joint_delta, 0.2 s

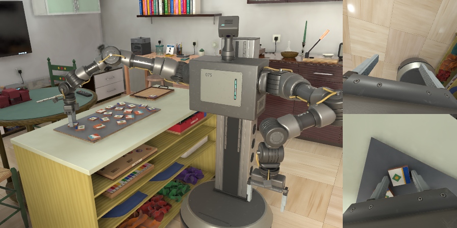R joints -54 124 -11 57 -29 50 -24, 419 -780 767, 0 0 -100, -80 -60 0, 61. L joints 94 48 -111 108 -72 -3 149, 480 344 686, 0 0 -100, 0 -100 0, 110. Torso joints 551. Base. Camera 1416 557 1375, -78 -52 -34, -54 84 -3

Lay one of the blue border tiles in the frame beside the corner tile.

R501500499501500499500460 B500500500
